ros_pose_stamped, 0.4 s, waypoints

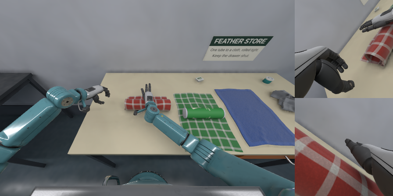R 607 6 833, 55 10 -83, 84 -7 54, 29, tips 56 104 74, 27 143 97, 4 153 102. L 525 254 927, 24 -11 -97, -88 41 -26, 34, tips 15 -22 124, 21 -72 125, 4 -71 125. Base. Head 0 49. Camera 142 0 1372, 66 0 -75, 0 -100 0
right_pose: {position: {x: 0.6067, y: 0.0058, z: 0.8329}, orientation: {x: 0.691, y: 0.662, z: 0.243, w: 0.160}}
right_gripper: {position: 0.0293}
right_thumb: {thumb_x: 0.0555, thumb_y: 0.1039, thumb_z: 0.0744}
right_index: {index_x: 0.0268, index_y: 0.1435, index_z: 0.0966}
right_middle: {middle_x: 0.0042, middle_y: 0.1528, middle_z: 0.1023}
left_pose: {position: {x: 0.5249, y: 0.2542, z: 0.9272}, orientation: {x: -0.533, y: 0.836, z: -0.110, w: 0.071}}
left_gripper: {position: 0.0341}
left_thumb: {thumb_x: 0.0151, thumb_y: -0.0224, thumb_z: 0.1241}
left_index: {index_x: 0.0212, index_y: -0.0716, index_z: 0.1250}
left_middle: {middle_x: 0.0042, middle_y: -0.0715, middle_z: 0.1252}
base: {forward: 0.0000, left: 0.0000, turn_left: 0.000}
head: {pan: 0.002, tilt: 0.851}

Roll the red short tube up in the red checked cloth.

right_pose: {position: {x: 0.5309, y: 0.0054, z: 0.8353}, orientation: {x: 0.690, y: 0.662, z: 0.244, w: 0.161}}
right_gripper: {position: 0.0296}
right_thumb: {thumb_x: 0.0553, thumb_y: 0.1037, thumb_z: 0.0742}
right_index: {index_x: 0.0268, index_y: 0.1432, index_z: 0.0970}
right_middle: {middle_x: 0.0042, middle_y: 0.1526, middle_z: 0.1023}
left_pose: {position: {x: 0.5248, y: 0.2542, z: 0.9271}, orientation: {x: -0.533, y: 0.836, z: -0.110, w: 0.071}}
left_gripper: {position: 0.0342}
left_thumb: {thumb_x: 0.0151, thumb_y: -0.0229, thumb_z: 0.1240}
left_index: {index_x: 0.0212, index_y: -0.0717, index_z: 0.1250}
left_middle: {middle_x: 0.0043, middle_y: -0.0708, middle_z: 0.1251}
